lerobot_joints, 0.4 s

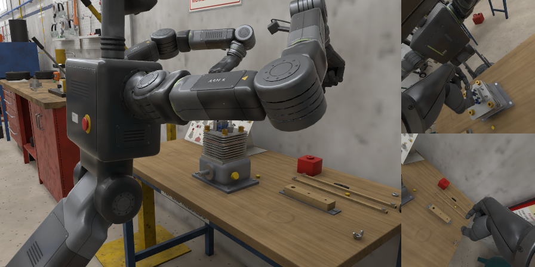R joints 131 82 -94 114 -87 84 -156, 411 -377 1114, -1 0 -100, 99 14 -1, 11, tips 15 28 124, 15 65 126, 7 43 74, -10 40 66, -22 39 60. L joints 118 8 -103 64 145 -114 -124, 428 36 1075, 0 -1 -100, 100 -7 0, 7, tips 18 -31 106, 18 -62 108, 6 -44 64, -10 -42 58, -22 -41 52. Torso joints 251. Base. Camera -352 -892 1233, 58 78 -24, 80 -60 -1
{"right_j1.pos": 131.3, "right_j2.pos": 82.3, "right_j3.pos": -93.7, "right_j4.pos": 113.7, "right_j5.pos": -87.1, "right_j6.pos": 84.5, "right_j7.pos": -155.5, "right_grip.pos": 11, "right_thumb_x.pos": 15.2, "right_thumb_y.pos": 28.4, "right_thumb_z.pos": 124.0, "right_index_x.pos": 15.3, "right_index_y.pos": 65.2, "right_index_z.pos": 125.9, "right_middle_x.pos": 6.7, "right_middle_y.pos": 43.3, "right_middle_z.pos": 74.1, "right_ring_x.pos": -10.3, "right_ring_y.pos": 40.2, "right_ring_z.pos": 65.9, "right_little_x.pos": -21.7, "right_little_y.pos": 39.0, "right_little_z.pos": 59.6, "left_j1.pos": 117.6, "left_j2.pos": 7.9, "left_j3.pos": -103.1, "left_j4.pos": 63.7, "left_j5.pos": 145.0, "left_j6.pos": -114.3, "left_j7.pos": -123.6, "left_grip.pos": 7, "left_thumb_x.pos": 17.6, "left_thumb_y.pos": -31.4, "left_thumb_z.pos": 105.9, "left_index_x.pos": 18.3, "left_index_y.pos": -62.2, "left_index_z.pos": 107.7, "left_middle_x.pos": 6.3, "left_middle_y.pos": -44.5, "left_middle_z.pos": 64.4, "left_ring_x.pos": -10.4, "left_ring_y.pos": -41.6, "left_ring_z.pos": 57.6, "left_little_x.pos": -21.8, "left_little_y.pos": -41.5, "left_little_z.pos": 52.0, "t1.pos": 250.7, "forward.pos": 0.0, "left.pos": 0.0, "turn_left.pos": 0.0}

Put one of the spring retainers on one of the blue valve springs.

{"right_j1.pos": 131.7, "right_j2.pos": 82.1, "right_j3.pos": -93.4, "right_j4.pos": 113.6, "right_j5.pos": -86.9, "right_j6.pos": 84.9, "right_j7.pos": -155.4, "right_grip.pos": 11, "right_thumb_x.pos": 15.1, "right_thumb_y.pos": 28.3, "right_thumb_z.pos": 124.0, "right_index_x.pos": 14.4, "right_index_y.pos": 64.7, "right_index_z.pos": 125.8, "right_middle_x.pos": 6.6, "right_middle_y.pos": 43.4, "right_middle_z.pos": 73.9, "right_ring_x.pos": -10.4, "right_ring_y.pos": 40.1, "right_ring_z.pos": 65.6, "right_little_x.pos": -21.0, "right_little_y.pos": 39.1, "right_little_z.pos": 59.0, "left_j1.pos": 112.7, "left_j2.pos": 1.4, "left_j3.pos": -103.9, "left_j4.pos": 68.9, "left_j5.pos": 139.1, "left_j6.pos": -110.3, "left_j7.pos": -132.1, "left_grip.pos": 3, "left_thumb_x.pos": 17.6, "left_thumb_y.pos": -32.4, "left_thumb_z.pos": 105.9, "left_index_x.pos": 18.3, "left_index_y.pos": -57.2, "left_index_z.pos": 105.7, "left_middle_x.pos": 6.3, "left_middle_y.pos": -44.5, "left_middle_z.pos": 64.3, "left_ring_x.pos": -10.6, "left_ring_y.pos": -41.7, "left_ring_z.pos": 57.6, "left_little_x.pos": -21.4, "left_little_y.pos": -41.5, "left_little_z.pos": 51.8, "t1.pos": 248.0, "forward.pos": -0.1, "left.pos": -0.1, "turn_left.pos": 0.0}
